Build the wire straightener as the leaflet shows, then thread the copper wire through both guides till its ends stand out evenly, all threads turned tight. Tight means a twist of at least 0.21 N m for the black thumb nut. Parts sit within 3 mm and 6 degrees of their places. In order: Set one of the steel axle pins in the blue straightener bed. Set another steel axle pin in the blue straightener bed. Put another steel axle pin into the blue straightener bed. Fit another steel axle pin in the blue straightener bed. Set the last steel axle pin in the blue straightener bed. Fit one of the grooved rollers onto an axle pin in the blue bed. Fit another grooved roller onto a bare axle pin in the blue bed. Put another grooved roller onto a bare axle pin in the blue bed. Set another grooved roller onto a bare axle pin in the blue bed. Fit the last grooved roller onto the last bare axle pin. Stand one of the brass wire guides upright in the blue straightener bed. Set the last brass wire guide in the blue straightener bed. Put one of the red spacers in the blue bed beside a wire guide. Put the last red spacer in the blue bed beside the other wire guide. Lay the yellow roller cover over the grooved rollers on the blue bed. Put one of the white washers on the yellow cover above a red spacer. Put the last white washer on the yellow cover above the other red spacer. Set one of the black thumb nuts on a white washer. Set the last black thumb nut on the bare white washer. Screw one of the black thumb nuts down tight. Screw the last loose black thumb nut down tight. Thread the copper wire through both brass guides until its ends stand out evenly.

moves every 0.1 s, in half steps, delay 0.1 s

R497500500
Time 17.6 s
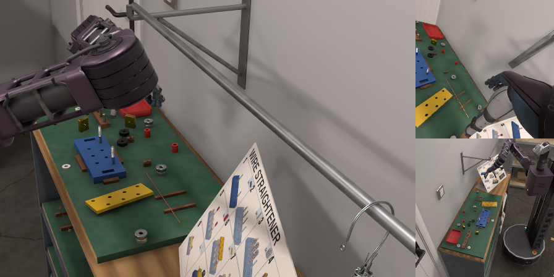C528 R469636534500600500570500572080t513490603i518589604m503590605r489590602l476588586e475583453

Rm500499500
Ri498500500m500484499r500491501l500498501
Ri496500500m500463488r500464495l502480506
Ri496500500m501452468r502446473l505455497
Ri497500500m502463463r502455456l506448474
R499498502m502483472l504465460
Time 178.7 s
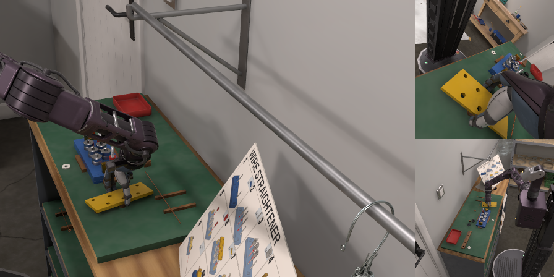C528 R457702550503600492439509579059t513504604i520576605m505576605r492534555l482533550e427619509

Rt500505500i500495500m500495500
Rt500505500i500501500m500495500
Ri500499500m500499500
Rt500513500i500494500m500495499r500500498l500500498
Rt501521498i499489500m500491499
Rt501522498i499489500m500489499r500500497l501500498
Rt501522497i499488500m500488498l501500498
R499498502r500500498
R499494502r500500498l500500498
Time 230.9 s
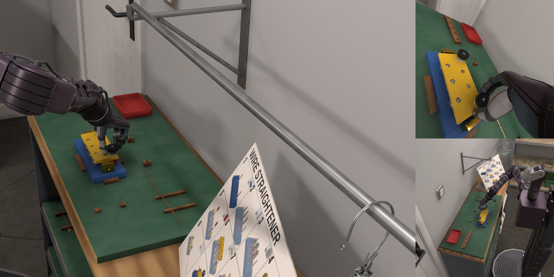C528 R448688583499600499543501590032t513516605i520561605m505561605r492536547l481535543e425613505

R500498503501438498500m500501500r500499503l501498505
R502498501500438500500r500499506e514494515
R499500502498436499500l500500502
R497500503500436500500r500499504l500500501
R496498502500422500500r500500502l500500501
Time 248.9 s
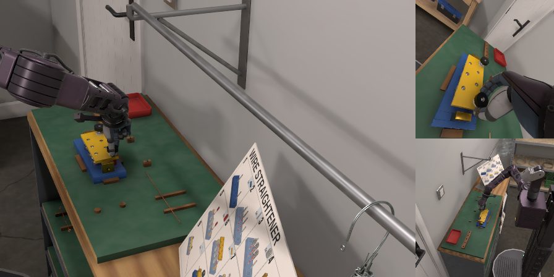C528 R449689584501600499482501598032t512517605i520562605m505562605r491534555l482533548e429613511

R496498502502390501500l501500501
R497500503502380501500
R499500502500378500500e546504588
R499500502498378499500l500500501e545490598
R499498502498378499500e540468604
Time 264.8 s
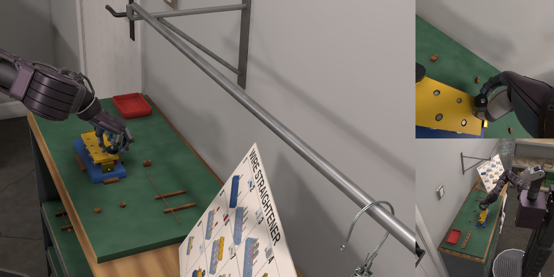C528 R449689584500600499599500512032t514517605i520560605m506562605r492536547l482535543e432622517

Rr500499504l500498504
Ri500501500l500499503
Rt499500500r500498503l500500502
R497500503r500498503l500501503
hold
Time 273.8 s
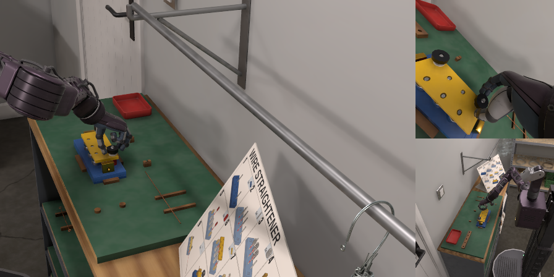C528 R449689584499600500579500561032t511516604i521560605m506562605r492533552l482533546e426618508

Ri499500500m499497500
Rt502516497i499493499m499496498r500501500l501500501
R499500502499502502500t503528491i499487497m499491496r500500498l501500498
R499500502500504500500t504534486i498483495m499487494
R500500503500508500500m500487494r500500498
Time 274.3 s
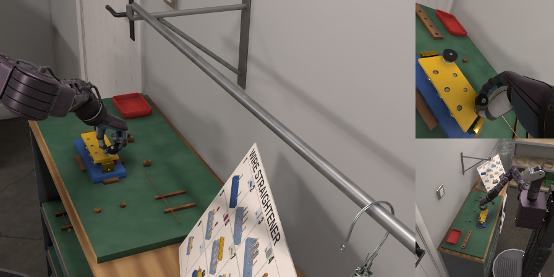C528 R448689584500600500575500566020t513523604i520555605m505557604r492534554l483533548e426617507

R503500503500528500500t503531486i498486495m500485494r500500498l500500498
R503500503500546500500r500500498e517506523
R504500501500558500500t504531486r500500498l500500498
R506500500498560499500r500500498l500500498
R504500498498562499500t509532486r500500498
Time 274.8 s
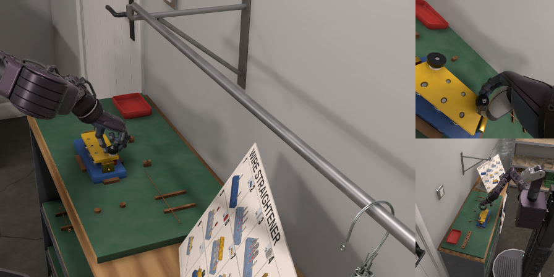C528 R448689585499600501594500535019t507523604i520553604m507558605r492534551l482533545e430619513

R504500495498558499500
R505500494498538499500t514531487i498490497r499501498l500501499
Rt516529487i498492497l500501499
Rt517529488l500501499
R502500494500504500500t518528489m497485494r500501499l500501499
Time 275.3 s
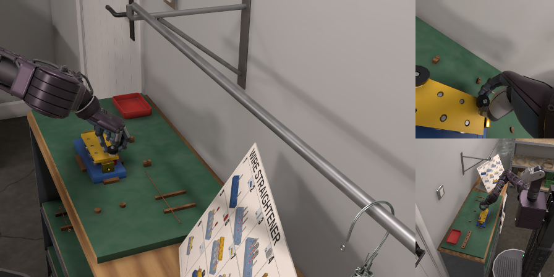C528 R448689585500600501599500511019t505523603i521552604m507558605r491535548l482534544e433622518

Rt517527489i497493497r500501499
Rt514526490
Rt507513497i499497499m499493498
R502500494498500499500t498500500i501500500m501500500r500499501
R502500494498498499500t498498500i501502500m501502500
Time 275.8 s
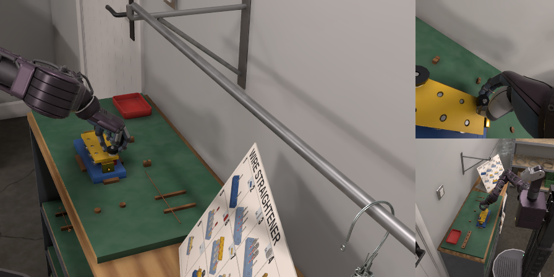C528 R448689585500600501599500512021t509522604i521553604m506559605r492535548l482535543e432622517

R502500494500498500500t498496499i500504500m501504500
R501500498500472500500t501494499i500506500m500506500r500500502l500499501e488486477
R497500503500430500500t503495500i499507501m499504500r500499502l500498504
R495498503500400500500t504498501i499505501m499500500r500499505l500499503
R494500500499388502500t504502501i498501501m499499500l501499506
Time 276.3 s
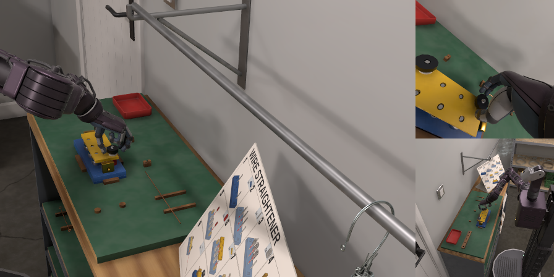C528 R449689584499600500587501550035t510515604i521561605m506564605r492533551l482533546e428618510

R499498502500414500500t503506500i499495500m499489500r500500505
R500496503t502506500
Rt501505500i500494500m500495500l500500501
Rt500499500i500495500
R499500502501502498500t501508498i499497499m500495498
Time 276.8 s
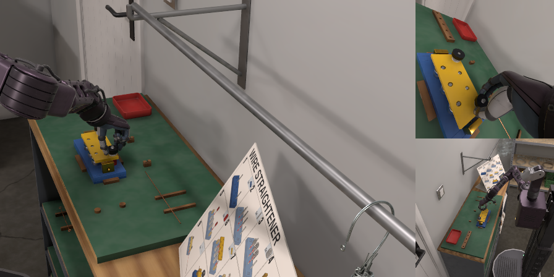C528 R449689584499600500562501578025t512518605i520556606m506557606r492533556l482533550e425616506

R499500502501504498500t502521494i499492497m499489496r500500498l500500498
R499500502500518500500t503525492i498491497m499487495
R499498502500538500500i499491497r500500497l501500498e509502511
R502498501500554500500t504524492i499489497m500487495l501500498
R502498501500558500500t506526490i498488496m500486494r500500498
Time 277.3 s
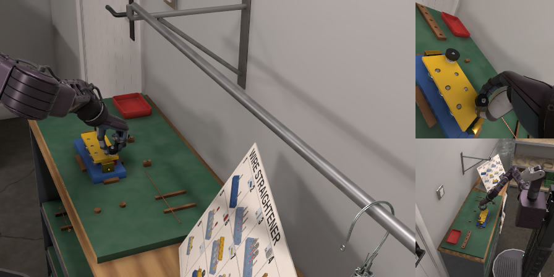C528 R449689584500600500581500559021t508521604i521554605m505555605r492533553l483533548e426617508

R502498501500560500500t508530488i498487495m499484493r500500498l500500498
R501498498500560500500t511533486i497487495m499483492r500500498l500500498
R501498498498546499500r500500498
R503498497498524499500t509531487m499482492r500500498l500500498
Rt510531487i498490496r500500498
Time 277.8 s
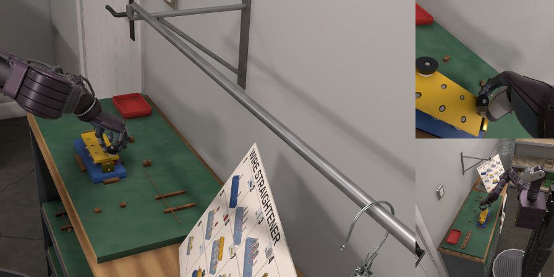C528 R448689585500600501596500528019t509522604i520551604m507556605r492533550l482533545e430620514

Rt511530488i498491497r500501498l500501498
Rt511528489m498483492
Rt508520494i498494498m498488495
Rt502506499i499498499m499496499r500500501l500499501
R501498496500498500500t499499500i500501500m500501500r500499501l500499501
R501500496500496500500t499497500i500503500m500503500
R500500497499486502500t500496500i500505500m500505500
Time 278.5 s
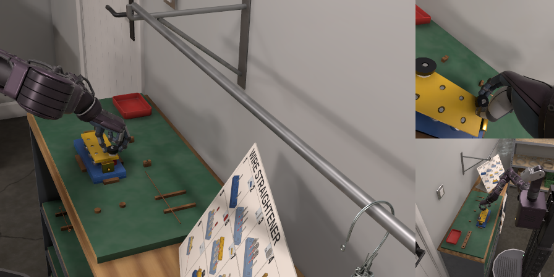C528 R449689584500600501596500529024t509519604i521554605m507558606r492533549l482533544e430620513

R498500499497450500500t502496499i500508500m499506499r500500502l500500502
R497500503499412502500t503497500i499508500m499503499r500501504l500500503e470474455
R494500500500394500500t503499501i499505501m499501500l501499503
R496498502502398501500t502505501i499497501m499495500r500501505l501500504
R497498503503434500500t501506500e495480493
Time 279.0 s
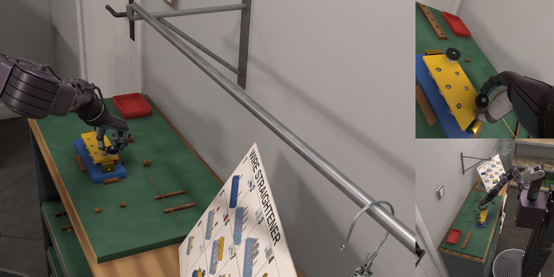C528 R448689584499600499552501585030t512518605i520561606m505560605r492534554l483532549e425615506

R502496504t501510498i499496499m500496499r500500501
R500498503501496498500t500504500i500496500m500497500r500500501l500500501
Rt500499500i500495500m500496500
R499498502500504500500t500499500i500496500m500501500
R499500502500506500500t500508498i500498499m500498499r499500500
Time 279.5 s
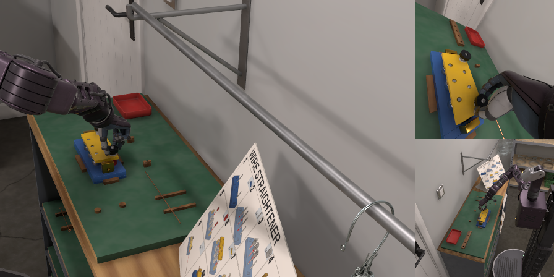C528 R449689584500600500548500588025t513518605i520556606m505557605r492534556l482533550e425614506

R499500502500522500500t502521494i499493498m500492497r499500498l500500498
R499500502500542500500t502524492i499491497m499490496
R499500502500556500500t502518495i499493498m499493497r500500497l501500498
R502498501500560500500t504520494i498491497m499491497l501500498
R502498501498560499500t507523493i498490497m500490497r500500498
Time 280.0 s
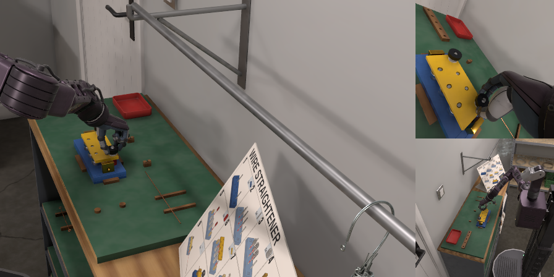C528 R448689584499600501575500566021t509522604i520555605m505556604r491534553l483533548e426617507

R502498501498558499500t509526491i498488496m500489496r500500498l500500498
R500498503500540500500t510529488i498487495m500488495r500500498l500500498
R500498503500518500500t513532487i497485495m499486494r500500498
Rt515532486i497486495r500500498l500501498
Rt516532486r500500498
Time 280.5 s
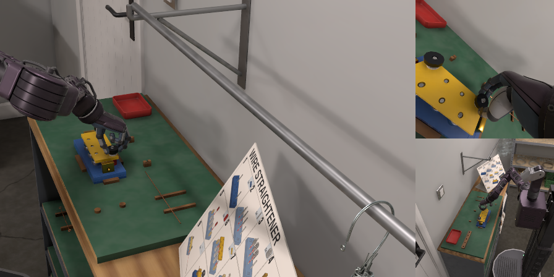C528 R449689584500600501590500543019t505523603i520554605m504556604r492534550l482533545e428619510

Rm500486494r500501498l500501498
Rt510518495i498492498m500492497r500500499l500500499
Rt501502500i500499500m500499500r500500501l500499501
Rt500498500i500502500m500502500l500500501
Rt500496500i500504500m500504500l500500501
Rt503492500i500509500m500509500r500500502l500500501
Rt506492500i499509500m500507500l501499503
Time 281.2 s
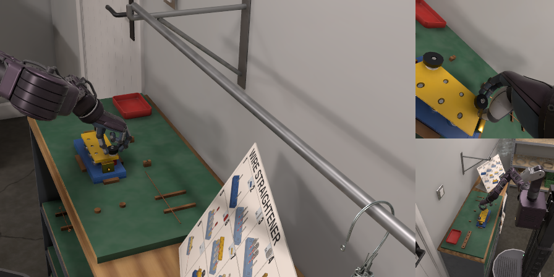C528 R449689584500600501590500543028t505518604i521558605m505560605r492534550l482533545e428619511

Rt507495500i499506500m500504500
Rt505499500r500500502l500500503
Rl500500503
Rr500500502
Rt501501500r500500502
Rt501501500
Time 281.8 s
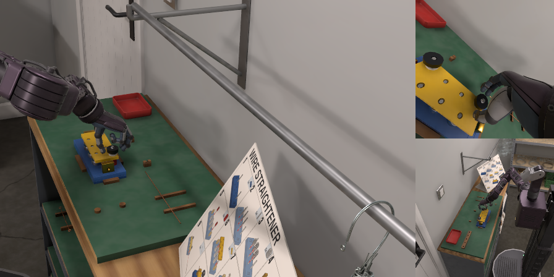C528 R449689584500600500590500543037t512514604i520564605m505564605r492534554l482532550e428619511

Rt501501501r500500502
R499498502
R499486502
R499472502500498500500
R497466503500486500500
R495468509500470500500
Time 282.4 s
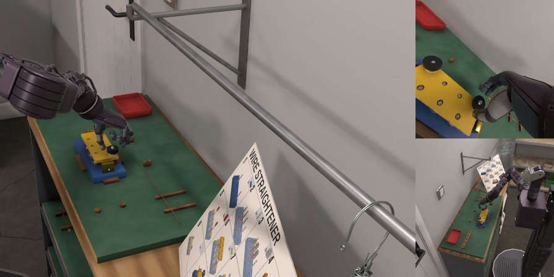C528 R449685584500600500589500546037t512515605i520564605m505564605r492534556l482532550e427617509

R491478516500444500500
R487490524500420500500
R486500525500408500500
R488500526500406500500e511476509
R488500526500410500500
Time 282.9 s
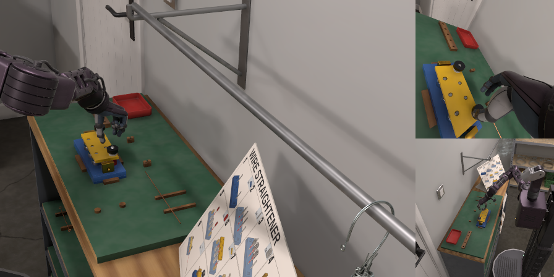C528 R446682589499600499543501590037t512515605i520564605m505564605r492534556l482532550e426613507

R492498525501414498500
R490500523500416500500e524496534
R488498526500410500500e526514541
R484500528500402500500e533520553
R484498531502394501500
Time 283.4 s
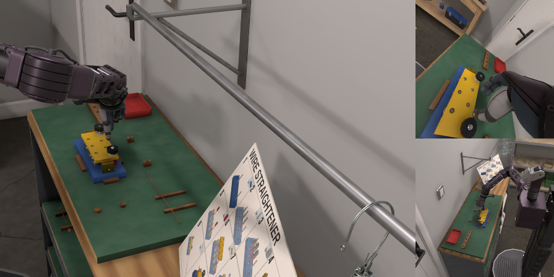C528 R444682595500600499469501595037t512515605i520564605m505564605r492534556l482532550e433613517

R482498532502388501500
R482498532502388501500e541512596
R482500532501388498500e537502609
R484498531501390498500e531488614
R482500530500390500500e524468624
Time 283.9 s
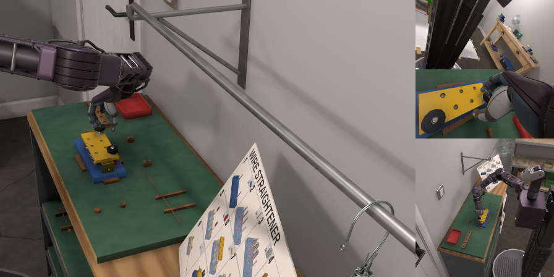C528 R440682603500600500404500529037t512515605i520564605m505564605r492534556l482532550e442614541

R485500529498390499500
R485498529500390497500
R486498528500398500500e485426636
R487498524500410500500e475424627
R490506518500432500500e476458588
